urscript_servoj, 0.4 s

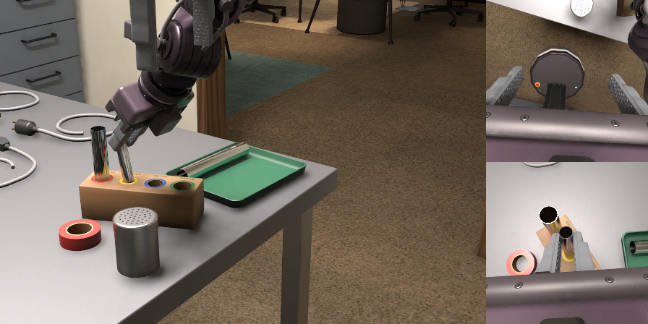R joints 99 29 -120 81 -49 -27 -25, 696 -204 121, 64 -17 -75, -26 -97 0, 15. L joints 128 -5 -115 70 -78 44 161, 510 -48 311, 0 0 -100, 0 -100 0, 110. Torso joints 788. Camera 154 575 482, 38 -84 -39, -91 -41 0
servoj([1.7270, 0.5064, -2.0953, 1.4159, -0.8531, -0.4752, -0.4328]) # right
rq_move(221) # right
servoj([2.2289, -0.0834, -2.0043, 1.2204, -1.3625, 0.7751, 2.8101]) # left
rq_move(0) # left
set_torso([0.788])

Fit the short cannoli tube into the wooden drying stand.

servoj([1.7210, 0.5123, -2.1136, 1.4468, -0.8183, -0.5441, -0.4298]) # right
rq_move(255) # right
